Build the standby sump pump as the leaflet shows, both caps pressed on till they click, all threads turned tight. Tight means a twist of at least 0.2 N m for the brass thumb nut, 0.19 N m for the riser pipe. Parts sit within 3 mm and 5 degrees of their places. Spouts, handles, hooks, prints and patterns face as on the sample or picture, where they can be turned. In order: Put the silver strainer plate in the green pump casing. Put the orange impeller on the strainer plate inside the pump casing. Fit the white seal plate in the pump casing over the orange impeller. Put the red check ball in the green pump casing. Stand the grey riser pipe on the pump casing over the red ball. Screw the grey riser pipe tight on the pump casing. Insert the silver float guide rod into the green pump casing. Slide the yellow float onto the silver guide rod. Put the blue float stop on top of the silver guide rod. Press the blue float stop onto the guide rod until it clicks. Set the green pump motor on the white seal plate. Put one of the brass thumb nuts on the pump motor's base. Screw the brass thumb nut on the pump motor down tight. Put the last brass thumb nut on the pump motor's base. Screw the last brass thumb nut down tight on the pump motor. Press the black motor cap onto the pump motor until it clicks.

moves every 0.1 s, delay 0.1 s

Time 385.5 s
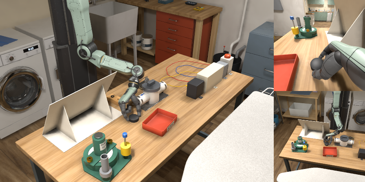C532 R496736566528584453414500449035t520517649i519590650m508552589r486549580e429669645

Rt500516498i502485497
Rm500500496r500500496
Rt501516498i502484497m500500496r500500497
Rm500500496r500500497
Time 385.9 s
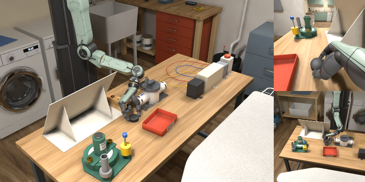C532 R496736566528584454414500449033t520519649i520589650m508552584r486549575e429669645

Rm500500496r500501497
Rm500500496r500501497
R500498500
R500489500m500500496r500501497
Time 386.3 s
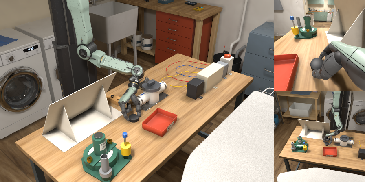C532 R496736566528584454414500449033t520519649i520589650m508553579r486550571e429669645

R500478499
R500472497500499500500
R500469493499498500500m500502498r500501498
R501466483499495500500
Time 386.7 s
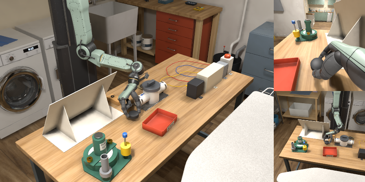C532 R496727565528584454415500448033t520519649i520589650m508553577r486550569e426669646

R503464474500492500500
R503462468500490500500
R502462465499489500500
R499462463499489500500
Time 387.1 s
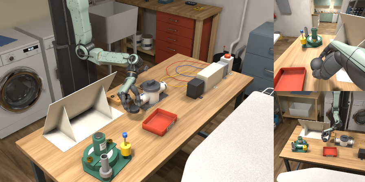C532 R497710554534584458422501438034t520519649i520589650m508555575r486551568e427669645

R496465461499489500500
R490470459499488500500
R485475457499487500500
R478481456499488500500
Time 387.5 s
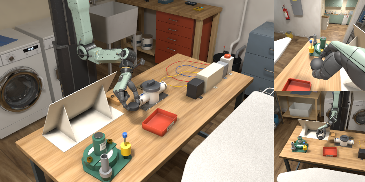C532 R495696537541584465435500424034t520519649i520589650m508555575r486551568e429669641

R473487456499489500500
R469492457500489500500
R467497458500489500500
R467498458499489500500
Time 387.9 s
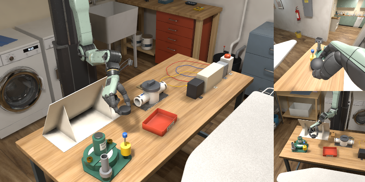C532 R483691518547584473450500414034t520519649i520589650m508555575r486551568e430668634

R466499459499490500500
R466499459500490500500
R467499459500490500500
R469502461500490500500
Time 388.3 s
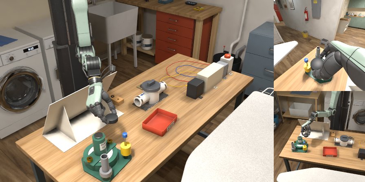C532 R468690500551584481465500406034t520519649i520589650m508555575r486551568e429665620

R472507466500491500500
R482513478499495500500
R492517490499498500500
R499512499
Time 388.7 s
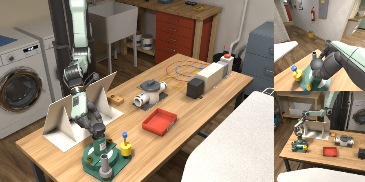C532 R458694488553584487476500403034t520519649i520589650m508555575r486551568e426662611

R501504501
hold
hold
hold
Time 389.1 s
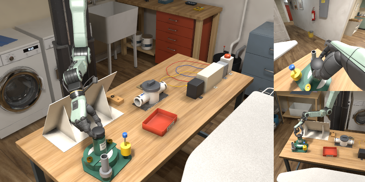C532 R458696488553584486476500403034t520519649i520589650m508555575r486551568e426663611

R500502501
R500504502501500500500
R500506502
R500506500
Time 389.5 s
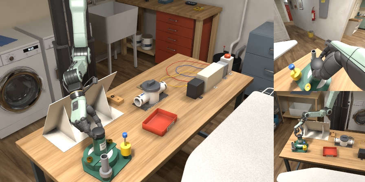C532 R458697489553584487476500403034t520519649i520589650m508555575r486551568e426663611

R500506500
R500505500
R500505500
R500505500
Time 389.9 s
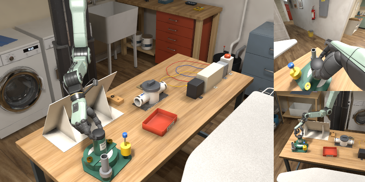C532 R458700488553584487476500403034t520519649i520589650m508555575r486551568e426663612

hold
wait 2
Rt500526495i503475494m500499502r500500501
Rt502541489i506462488
Rt503546486i507457485m500499501
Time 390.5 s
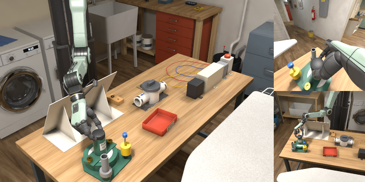C532 R458700488553584487476500403033t520519649i519589649m508554577r486551568e426663612

Rt503546486i507456484
R501504500m500500499r500500499
R501506500
R502509500t506546486i501456483
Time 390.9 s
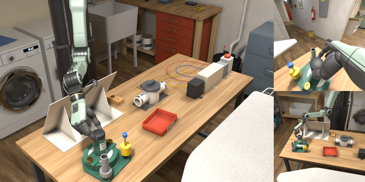C532 R457700489553584487475500403032t519520648i528589650m508554576r486551568e426663612

R502511499
R502513499
R501516501
R501517501
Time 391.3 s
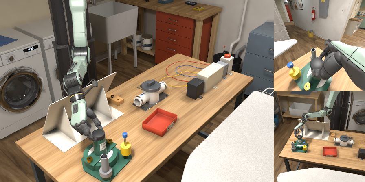C532 R457701488553583486476499403032t523519649i519588649m508554576r486551567e426663612

R502517500
R502517500
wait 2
R501510500t500534492i505469491
R501504500t499510499i501490499
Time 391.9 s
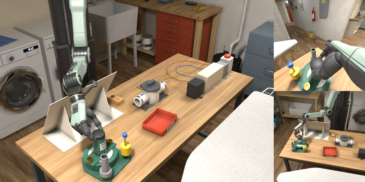C532 R457701488553583486476499403032t523519649i519588649m508554576r486551567e426663611

R501503500t500499500i500500501
Ri500501500
Rt501500500
Ri500501500
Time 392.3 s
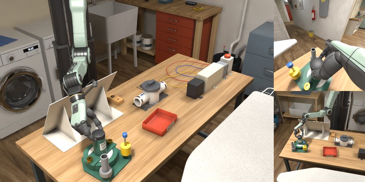C532 R457701488553584487476500403036t523516649i519590650m508554576r486551567e426663612

Rt500498500i500502500
Rt498494500i500507500m500499504r500499504
Rt497492500i500512500m500500507r500499506
Rt497494500i500509500m500500507r500499506
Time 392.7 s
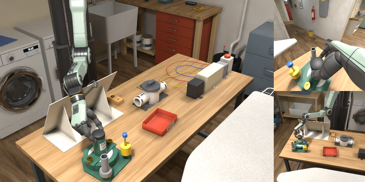C532 R457701488553584487476501403041t523513649i519595650m508553578r486551569e426663612

Rt498498500m500500507r500499507
Rm500500506r500499506
Rt499501500m500499505r500499505
Rt499501500m500500503
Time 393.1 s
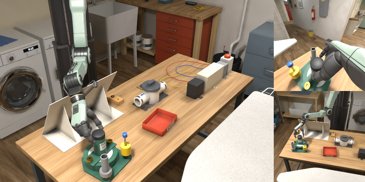C532 R457701488553584487476501403049t520509649i519602650m508553587r486549578e426663612

Rm500500502
R500499500
R500491500
R500481500t500499500i500501500
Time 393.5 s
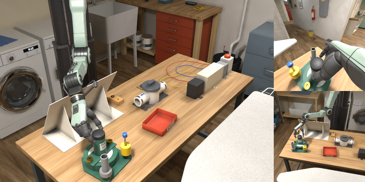C532 R457699488553584487475500403048t519510649i519602650m508553590r486549579e426663612

R499475503t500496500i500505500
R498472507t500492500i500508500
R496473518t500490500i500510500
R493475530t500491500i500508500
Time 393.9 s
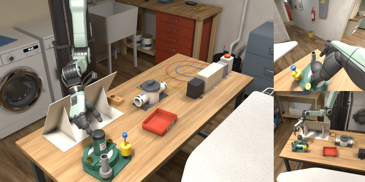C532 R456688492552584487475500403059t519503649i519610650m508553590r486549579e426663614

R492478537
R492479538
R493484531
R495489521
